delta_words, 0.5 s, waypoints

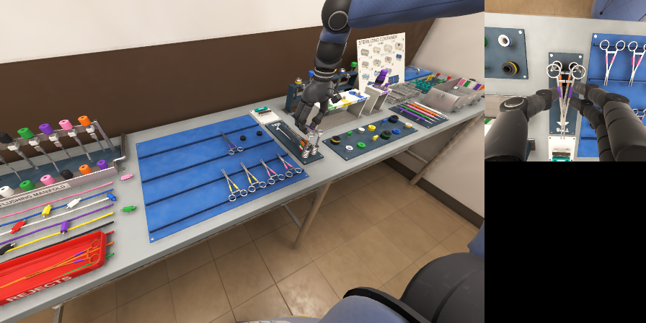R 250 419 620, -1 100 0, -91 -1 -42, 19, tips 0 -22 176, 15 21 178, -15 17 178. Base. Head -14 44. Camera 538, 0 70 71, 100 0 0

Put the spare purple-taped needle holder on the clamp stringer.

R down 42 away 1 close 15t500511496i500493497m500493497 B500500500 E501500
